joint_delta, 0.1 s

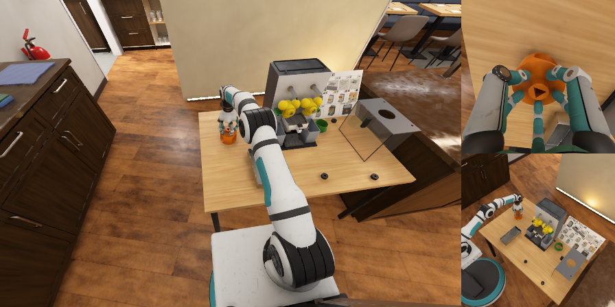R joints -6 66 47 0 67 136, 785 74 86, 0 0 -100, -65 -76 0, 54, tips 0 -35 147, 34 -11 146, 21 28 147, -20 29 146, -33 -11 147. Torso joints 603. Base. Head -9 52. Camera 19 176 823, 61 -9 -78, -15 -99 0

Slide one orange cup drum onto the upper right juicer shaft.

R500502500500498500501t500500500i500500500m500501500r499500500l500500500
